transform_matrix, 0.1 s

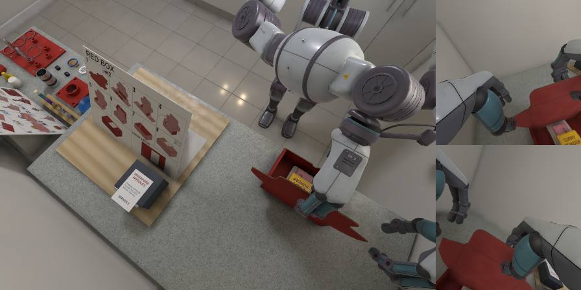R 821 119 1111, 17 -2 -98, 98 -13 18, 32, tips 21 31 153, 30 83 155, 6 84 154. L 839 291 1099, -7 -29 -95, -100 7 5, 40, tips 21 -28 153, 30 -89 155, 6 -88 154. Base. Camera 984 -33 1620, -32 -19 -93, -46 89 -2
right matrix: 0.127 0.976 0.175 0.821 0.992 -0.126 -0.019 0.119 0.003 0.176 -0.984 1.111; gripper: 0.032; thumb: 0.021 0.031 0.153; index: 0.030 0.083 0.155; middle: 0.006 0.084 0.154
left matrix: -0.051 -0.996 -0.069 0.839 -0.954 0.069 -0.290 0.291 0.294 0.051 -0.954 1.099; gripper: 0.040; thumb: 0.021 -0.028 0.153; index: 0.030 -0.089 0.155; middle: 0.006 -0.088 0.154
base: 0.000 0.000 0.000

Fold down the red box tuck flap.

right matrix: 0.127 0.976 0.175 0.821 0.992 -0.126 -0.019 0.119 0.003 0.176 -0.984 1.112; gripper: 0.025; thumb: 0.021 0.033 0.153; index: 0.030 0.078 0.155; middle: 0.006 0.079 0.154
left thumb: 0.022 -0.027 0.152
